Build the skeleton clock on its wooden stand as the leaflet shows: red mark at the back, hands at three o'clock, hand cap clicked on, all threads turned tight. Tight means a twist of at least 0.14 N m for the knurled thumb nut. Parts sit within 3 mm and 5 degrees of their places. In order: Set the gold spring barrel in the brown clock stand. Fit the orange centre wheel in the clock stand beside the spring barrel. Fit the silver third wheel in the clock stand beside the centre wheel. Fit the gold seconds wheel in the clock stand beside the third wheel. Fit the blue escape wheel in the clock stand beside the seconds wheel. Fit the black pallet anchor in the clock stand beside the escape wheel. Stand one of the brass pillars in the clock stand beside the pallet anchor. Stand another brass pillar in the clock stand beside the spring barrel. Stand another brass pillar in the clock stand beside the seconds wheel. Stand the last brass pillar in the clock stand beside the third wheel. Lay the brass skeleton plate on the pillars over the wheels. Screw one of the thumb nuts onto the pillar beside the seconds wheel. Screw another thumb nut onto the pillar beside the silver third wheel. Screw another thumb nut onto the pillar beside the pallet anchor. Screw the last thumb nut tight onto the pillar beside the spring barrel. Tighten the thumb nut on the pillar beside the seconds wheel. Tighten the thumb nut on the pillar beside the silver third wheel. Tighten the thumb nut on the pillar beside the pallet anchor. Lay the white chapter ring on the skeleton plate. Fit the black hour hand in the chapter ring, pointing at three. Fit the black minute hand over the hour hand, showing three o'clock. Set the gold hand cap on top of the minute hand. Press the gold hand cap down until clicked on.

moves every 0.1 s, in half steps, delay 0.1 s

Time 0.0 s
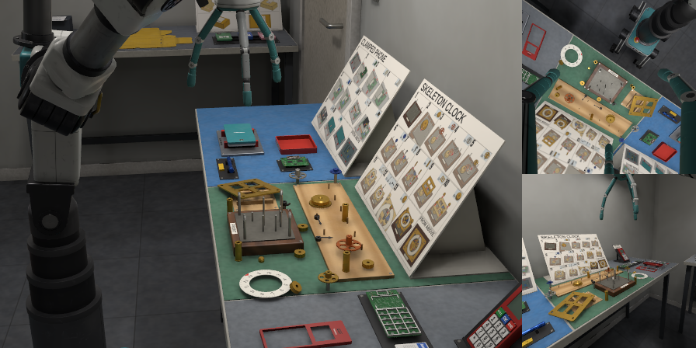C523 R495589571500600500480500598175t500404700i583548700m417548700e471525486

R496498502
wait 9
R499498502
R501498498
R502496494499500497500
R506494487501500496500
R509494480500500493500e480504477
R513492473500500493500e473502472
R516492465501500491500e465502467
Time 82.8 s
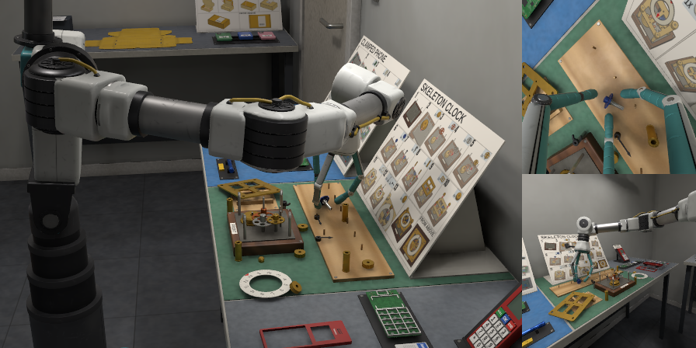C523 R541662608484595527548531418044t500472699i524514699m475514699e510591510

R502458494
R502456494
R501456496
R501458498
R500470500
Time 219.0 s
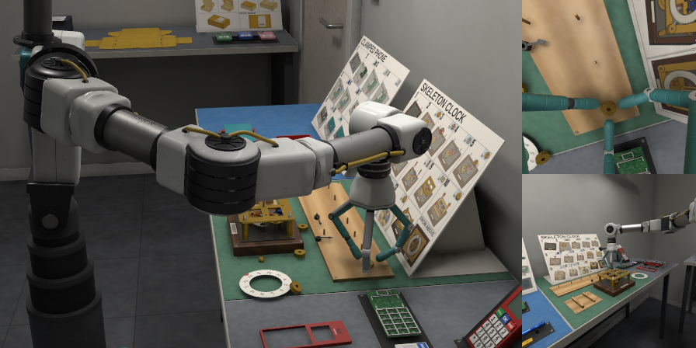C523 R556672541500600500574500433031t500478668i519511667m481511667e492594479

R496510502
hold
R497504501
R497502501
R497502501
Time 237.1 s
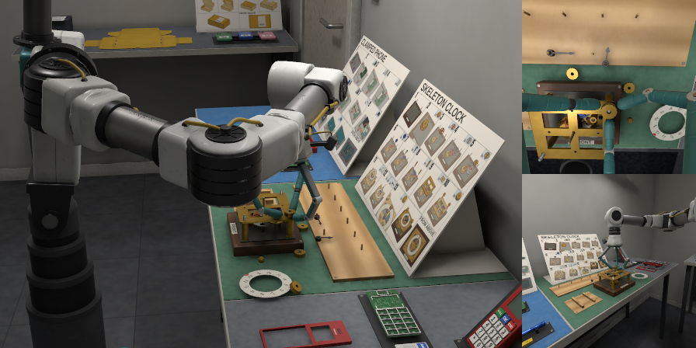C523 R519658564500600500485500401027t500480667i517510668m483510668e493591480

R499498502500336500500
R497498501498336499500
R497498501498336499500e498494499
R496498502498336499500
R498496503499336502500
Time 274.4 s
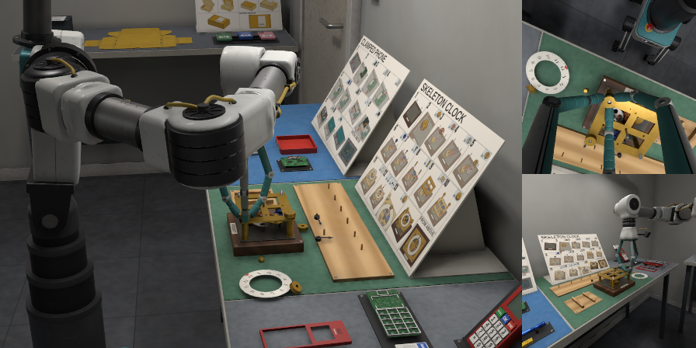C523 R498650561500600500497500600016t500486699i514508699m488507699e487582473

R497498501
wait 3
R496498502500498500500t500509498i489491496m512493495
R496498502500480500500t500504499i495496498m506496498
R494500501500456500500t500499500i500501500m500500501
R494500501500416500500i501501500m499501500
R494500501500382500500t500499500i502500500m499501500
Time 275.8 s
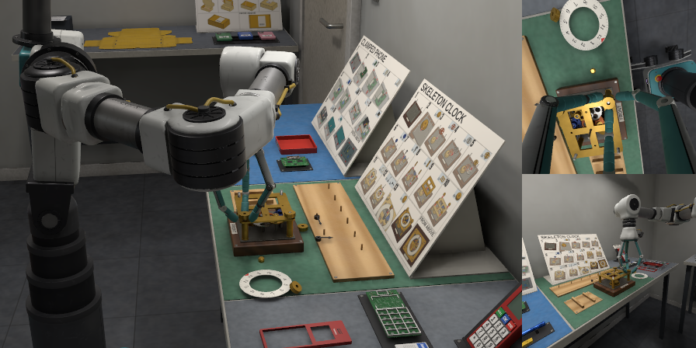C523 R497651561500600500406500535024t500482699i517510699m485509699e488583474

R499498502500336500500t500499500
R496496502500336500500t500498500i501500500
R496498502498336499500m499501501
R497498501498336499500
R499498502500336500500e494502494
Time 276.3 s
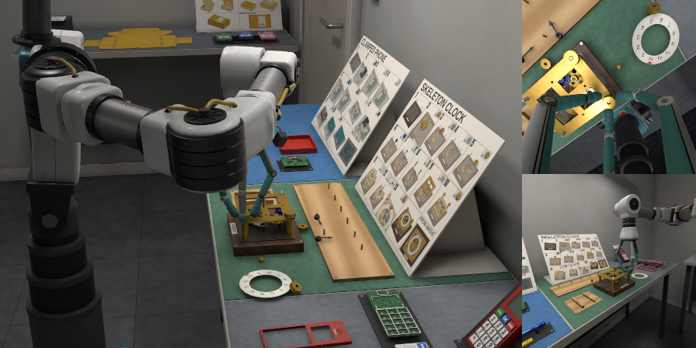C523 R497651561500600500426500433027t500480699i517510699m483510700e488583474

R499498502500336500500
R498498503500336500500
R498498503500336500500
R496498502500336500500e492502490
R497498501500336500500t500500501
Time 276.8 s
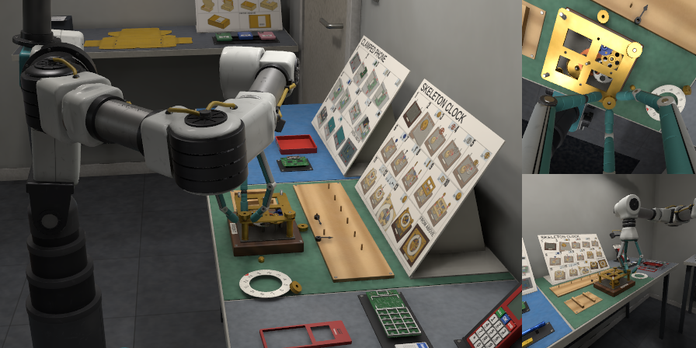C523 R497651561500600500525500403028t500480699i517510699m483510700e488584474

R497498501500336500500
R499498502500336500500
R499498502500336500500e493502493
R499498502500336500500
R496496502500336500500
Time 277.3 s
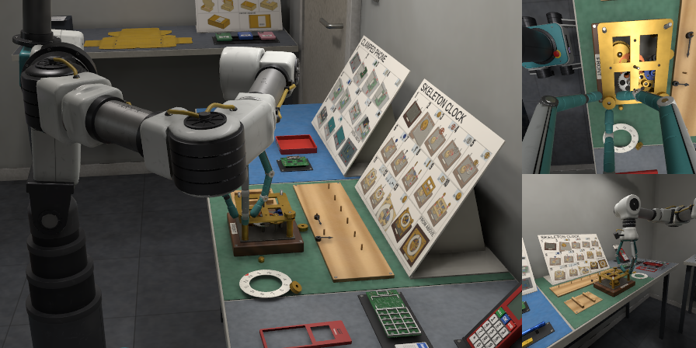C523 R497651561500600500597500477028t500480700i517510699m483510700e488584474

R496496502500336500500
R497498501500336500500e493500493
R499498502498336499500
R499498502498344499500
R498498503500384500500
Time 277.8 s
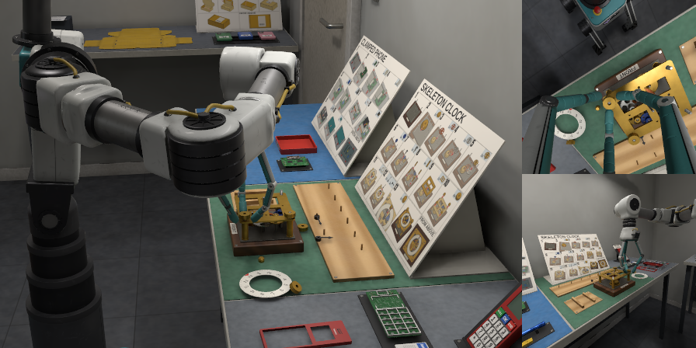C523 R497651561500600500566500575028t500480700i517510699m483510700e488584474

R498498503500432500500
R497498501500470500500
hold
hold
hold
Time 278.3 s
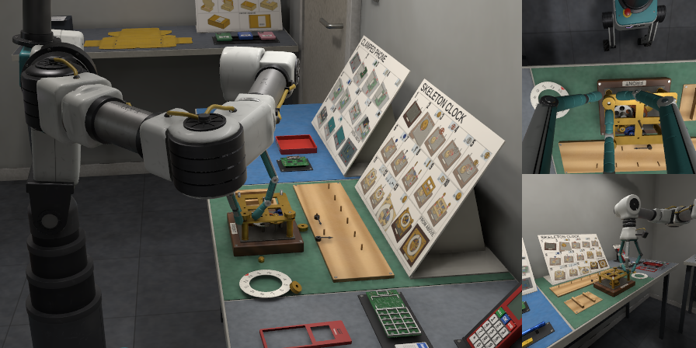C523 R497651561500600500541500591028t500480700i517510699m483510700e488585474

hold
R498498503500504500500t500504500i499499501m503498500
R498498503500510500500t500506500i497498501m505497500
R498498503500530500500t500506500i496498501m505497500
R499498502500554500500t500505500i495497500m505497500
R497498501500590500500t500503499i498499499m502498499e493496493
R496498502500622500500t500507497i494497497m507495497
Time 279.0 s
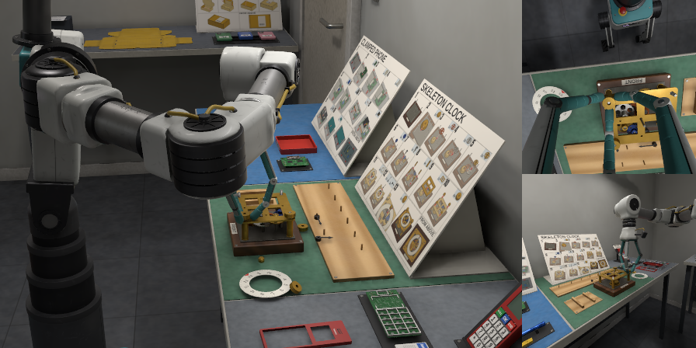C523 R497651561500600500556500583019t500485701i514508700m487509700e488585474

R496498502500644500500t500510496i489495495m510492495
R498498503500656500500t500509497i489495496
R498496503500660500500m509492496e494496491
R498496503500662500500
R498496503500662500500
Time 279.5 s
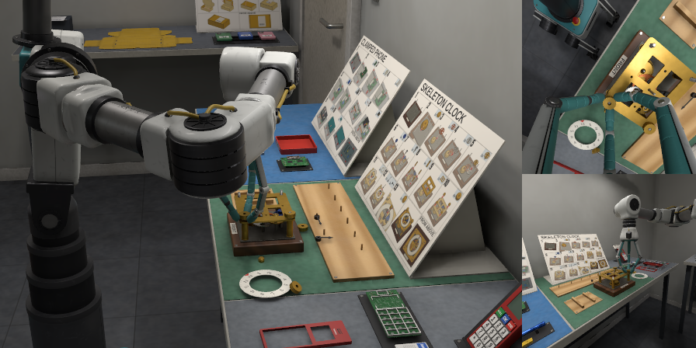C523 R497651561500600500600500502017t500486699i513508699m488508699e488584474

R499498502500662500500
R499496502500662500500e494496494
R497496501500662500500
R497496501501662498500
R497496501500662500500
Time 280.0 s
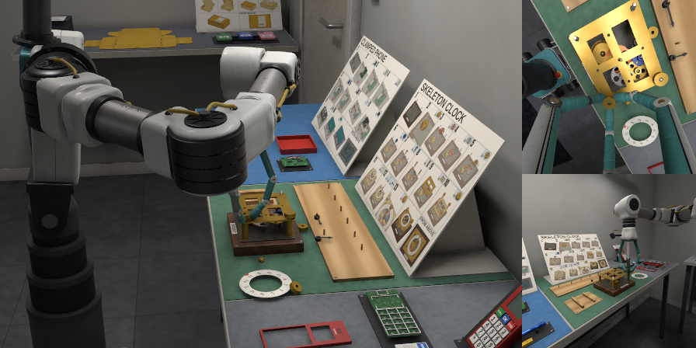C523 R497651561500600500549500413017t500486699i513508699m488508699e488584474

R497496501500662500500e493494496
R497498501500662500500
R497496501500662500500
R497496501500662500500
R497496501500662500500e495498497
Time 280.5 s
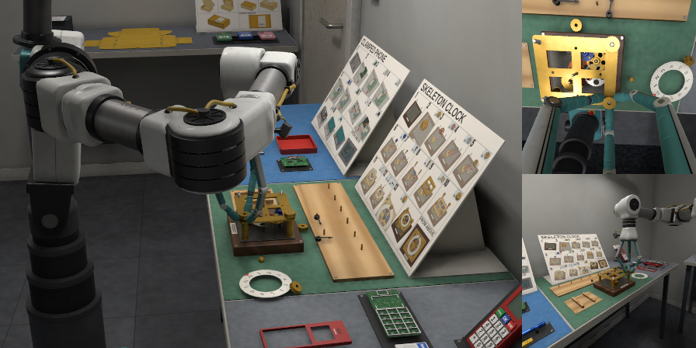C523 R497651561500600500447500415017t500486700i513507699m488508699e487583473

R496496502500662500500
R496496502500662500500
R496498502500662500500e494494494
R496496502500662500500
R496496502499662502500i491496497m508491496
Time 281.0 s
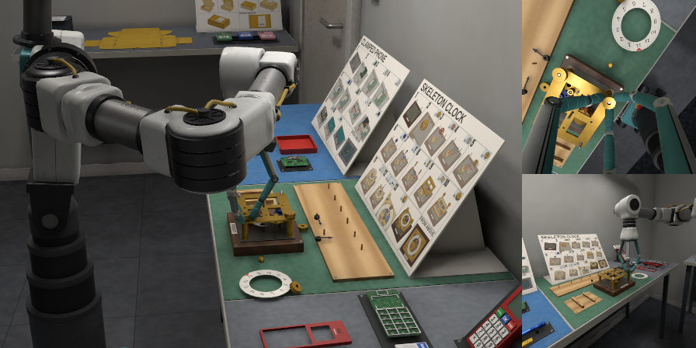C523 R497651561500600500400500506017t500485700i513507699m488508699e487583473

R496496502500662500500
R497496501500662500500t500510497i490495497m510491496
R497496501500662500500t500509497i491496497m509493496e494500494
R497496501500654500500i492496497
R498496503500614500500m510493496
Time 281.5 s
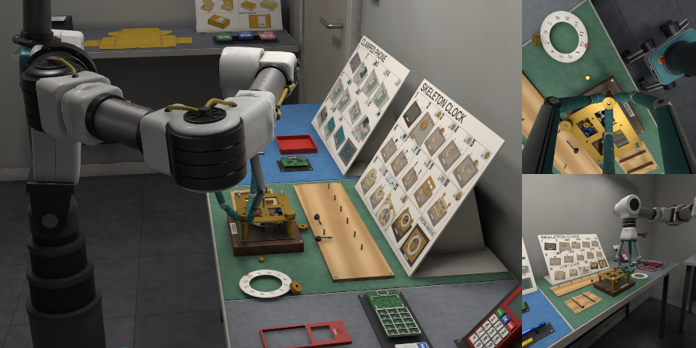C523 R497651561500600500458500591017t500485700i513508699m487507699e488583474

R498496503500568500500i492495497m510492496
hold
hold
hold
hold
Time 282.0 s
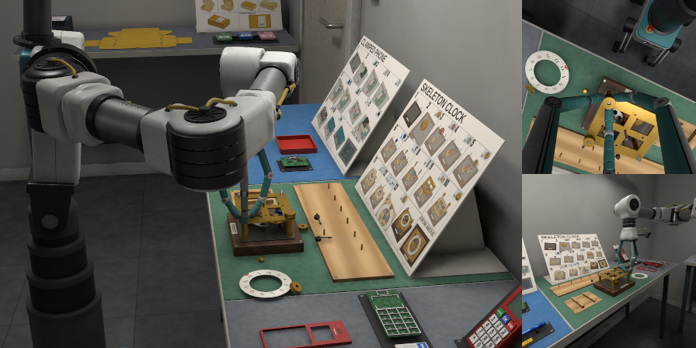C523 R497651561500600500496500600017t500485699i513507699m487508699e488583474

R496496502500482500500t500507498i494497498m507494497
R496496502500458500500t500502499i498499499m502498499
R496496502500416500500t500499500i501500500m500501500e493498493
R497496501500382500500t500499500i502500500m499501500
R499498502500356500500t500499500i502501500m499502500
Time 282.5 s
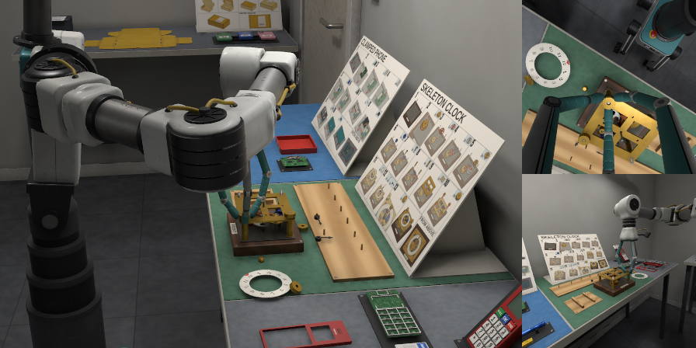C523 R497651561500600500471500596020t500484700i514508699m485508700e488582474

R499498502500344500500t500498500i502501500m499502500e495502497
R499498502500338500500t500497500i503502500m498502500
R499498502498336499500i502501500
R496498502498336499500t500498500
R496498502498336499500m499500500e496502495
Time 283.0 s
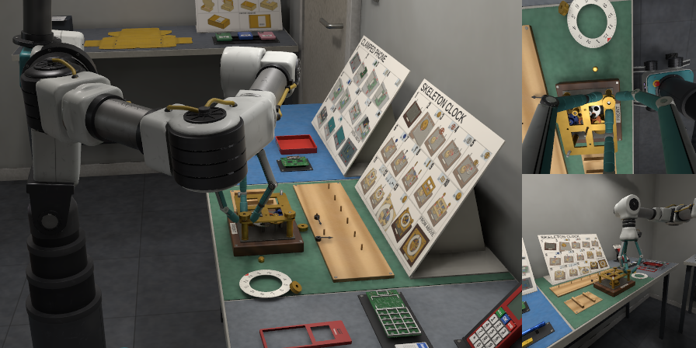C523 R497651561500600500403500524027t500480700i517510699m483510700e488583474

R496498502500336500500
R499498502500336500500i501501500
R497498501500336500500e491502489
R499498502500336500500
R499498502500336500500
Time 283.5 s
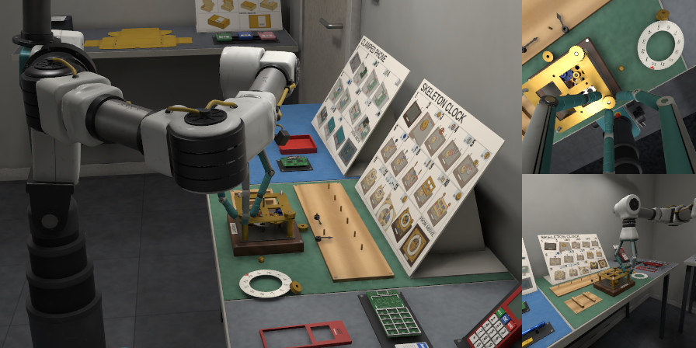C523 R497651561500600500434500425028t500480700i518510699m482510700e488583474

R498498503500336500500
R499498502500336500500e494502494
R497498501500336500500
R497498501500336500500
R496498502500336500500e492500490
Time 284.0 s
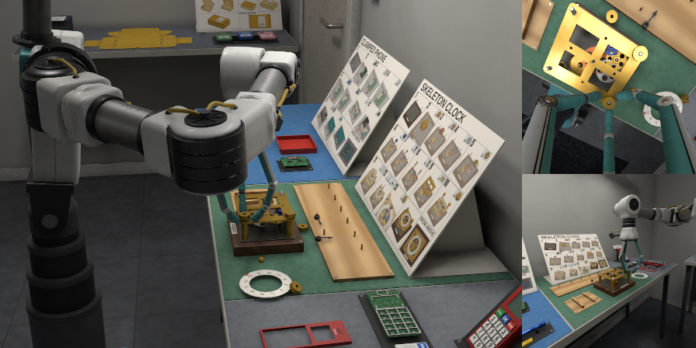C523 R497651561500600500536500407028t500480700i518510699m482510700e488584474

R496498502500336500500
R496498502500336500500
R499498502500338500500
R499498502500338500500e494502494
R499498502500336500500
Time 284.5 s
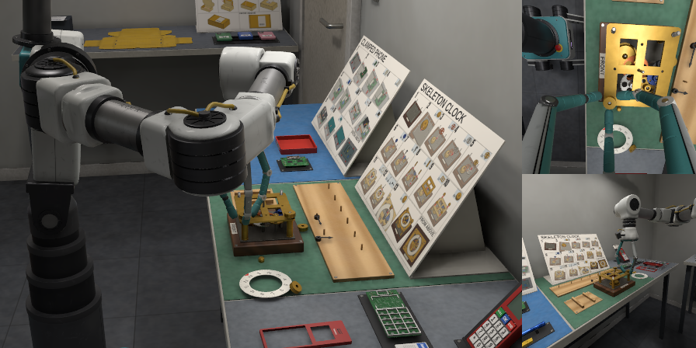C523 R497651561500600500599500488028t500480700i518510699m482510700e488584474

R499496502500336500500
R497498501500336500500
R497498501500344500500e493502493
R496498502500384500500
hold
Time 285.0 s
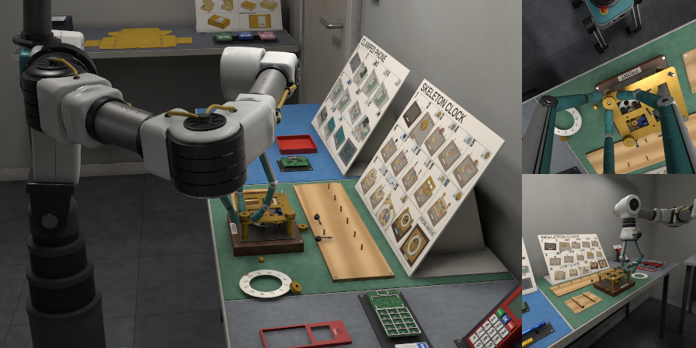C523 R497651561500600500559500581028t500480700i518510699m482510700e488585473

R498498503
hold
R499498502501496498500
hold
hold
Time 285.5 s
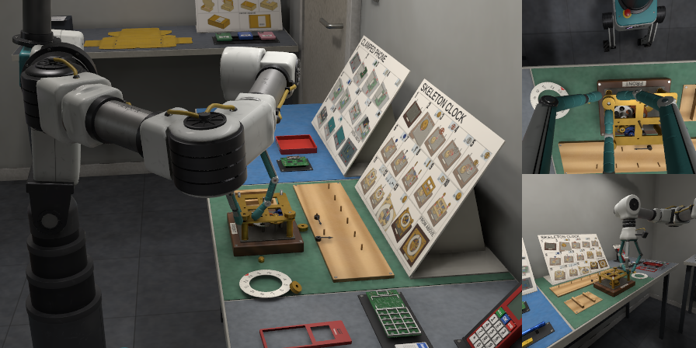C523 R497651561500600501541500591028t500480700i518510699m483510700e487585473

hold
hold
R496498502498504499500t500503500i498499500m503499500
R497498501498512499500t500506500i496498500m505498500
R497498501500530500500m505497500
R499498502500554500500t500506500i496498500m504497500
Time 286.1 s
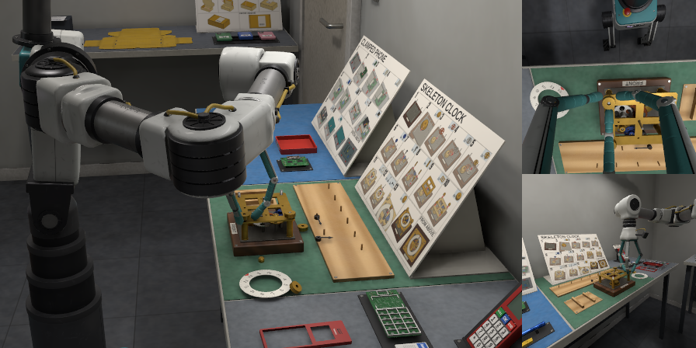C523 R497651561501600500544499590021t500484700i515509699m486509700e487585473

R498498503500590500500t500501500i496498500m500499500
R498498503500622500500t500502499i499500500m501498499e496498495
R498498503500644500500t500506498i494497498m506495498
R497498501502656501500t500511496i490495496m512492495
R496498502502660501500t500510497m511493496
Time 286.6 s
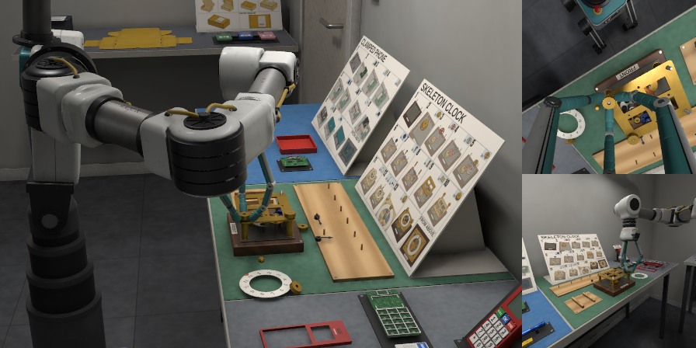C523 R497651561501600500590499543018t500485700i514508700m487508700e488584474

R498498503500662500500e496496495
R498496503500662500500
R498496503500662500500m509492496
R499498502500662500500
R499498502500662500500t500509497i489494496m511491496e494496494
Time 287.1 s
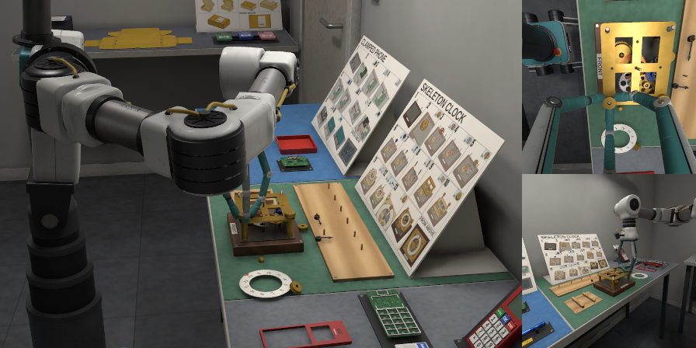C523 R497651561500600500581500441017t500486699i513508699m488509699e488584474

R497496501500662500500
R497496501500662500500
R497496501500662500500t500508497i491495496m509493496
R497496501500662500500e493498493
R497498501500662500500
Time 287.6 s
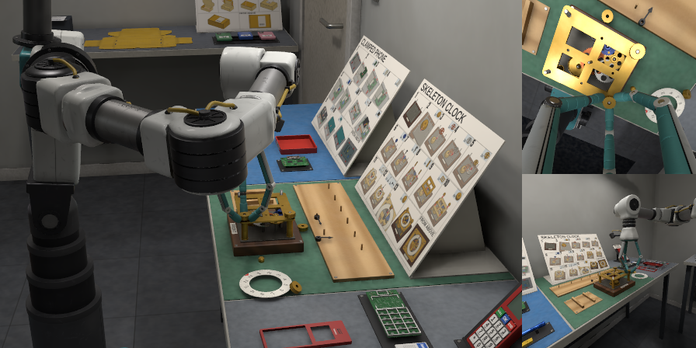C523 R497651561500600500487500401017t500485699i514507699m488508699e488584474

R497496501500662500500i490496497
R497496501498662499500e496496495
R499496502498662499500
R498496503500662500500
R496496502500662500500e494496494
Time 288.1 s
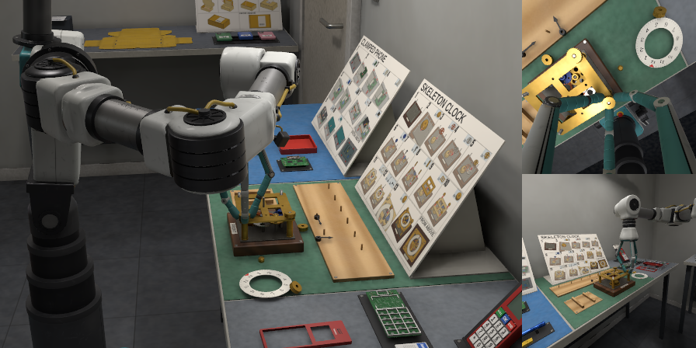C523 R497651561500600500407500464017t500485699i513507699m488508699e488583474

R497496501500662500500
R497496501500662500500
R496496502500662500500
R496496502500662500500e494496494
R496496502500662500500
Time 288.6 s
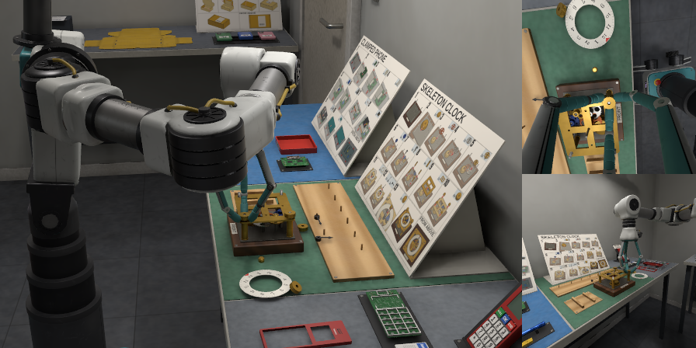C523 R497651561500600500424500565017t500485699i513508699m487508699e488583474

R496496502500654500500
R496496502500616500500
hold
Rt500510497m510492496
Ri490495496
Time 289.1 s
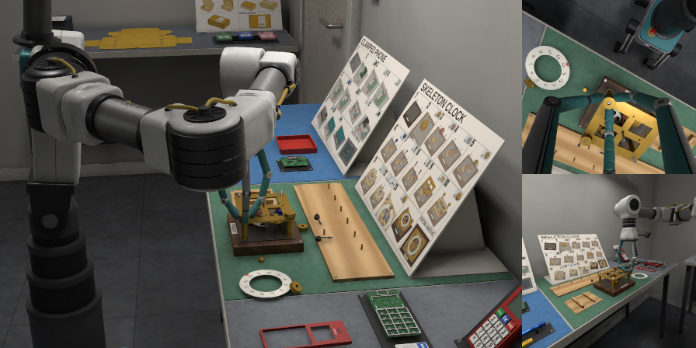C523 R497651561500600500494500600017t500485699i513508699m487508699e488582474

R497496501500504500500i489494496m511491496
Rt500512497i488493495m513490495
Ri487493495
R498496503500496500500t500509497i490495496m510492496
R498496503500480500500t500503499i497498499m504497499
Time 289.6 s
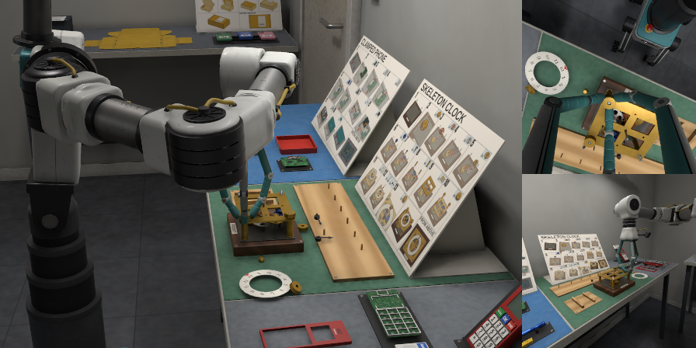C523 R497651561500600500497500600017t500486700i513508699m487508699e487582473

R498496503500458500500t500499500i501500500m499500500
R496496502500418500500t500499500m499501500e495498497
R497498501500382500500t500498500i502501500m499502500
R499498502498356499500t500498500i502501500m499502500
R499498502498344499500t500497499i503502500m498502500
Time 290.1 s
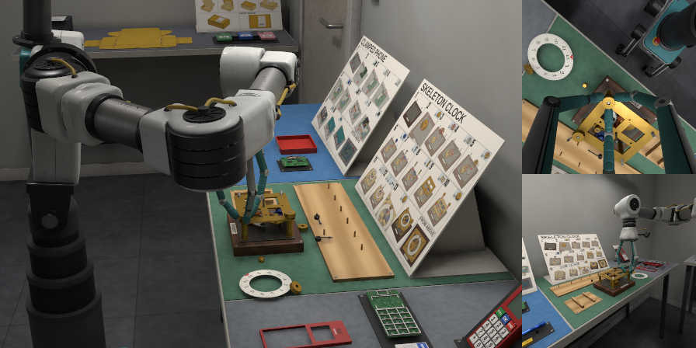C523 R497651561500600500454500589022t500483700i514509699m485509700e488583473

R499498502498340499500i502501500e496502495
R496498502500338500500t500498500
R496498502500336500500i501500500
R496498502500336500500e493500493
R499498502500336500500
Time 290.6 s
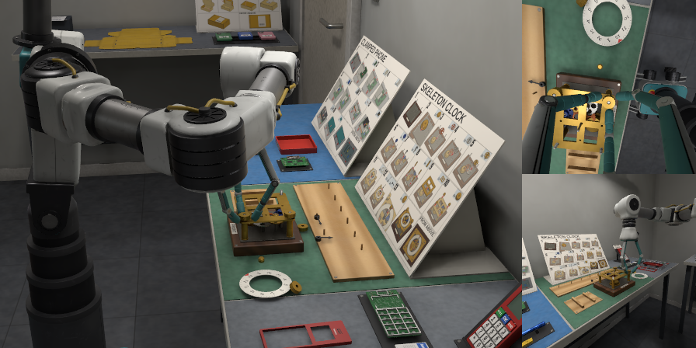C523 R497651561500600500400500503027t500480700i517510699m483510700e488583474

R499498502498336499500
R499498502498336499500m499500500
R497498501500336500500
R496498502500336500500e494504494
R496498502500336500500
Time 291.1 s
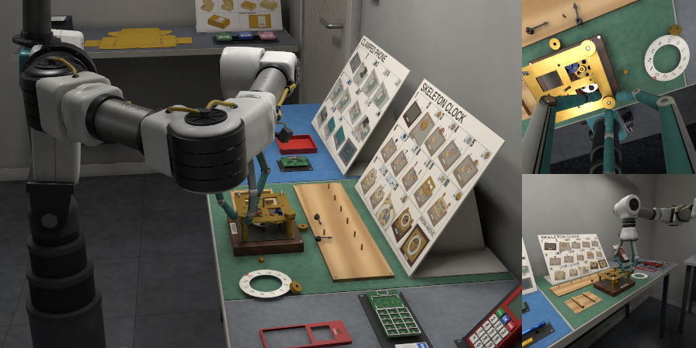C523 R497651561500600500451500413028t500480700i517510699m482510700e488584474

R498498503500336500500
R499498502500336500500e493500493
R499498502500336500500
R497498501500336500500
R497498501500336500500
